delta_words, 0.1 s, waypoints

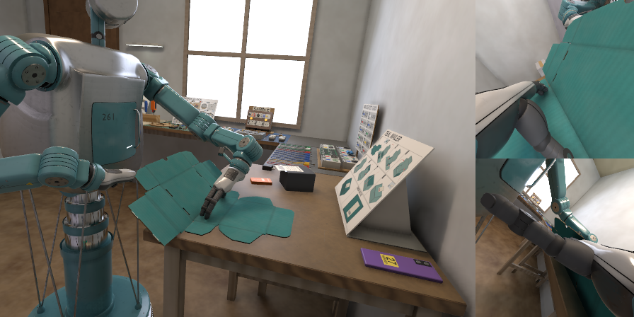R -261 316 699, 27 91 32, 56 -42 71, 96, tips 122 1 32, 27 143 97, 4 151 105. L -47 351 781, -30 95 5, 27 3 96, 96, tips 15 37 106, 21 -130 107, 4 -131 108. Base. Camera 1152, 2 23 97, 100 -8 0

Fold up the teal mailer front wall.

R right 57 up 41 near 28 tipnear 5 ccw 9 tipleft 4t500500501i500500500m498506492 L down 7 away 2 tipaway 2t500499501i500500500m495505503 B500500500
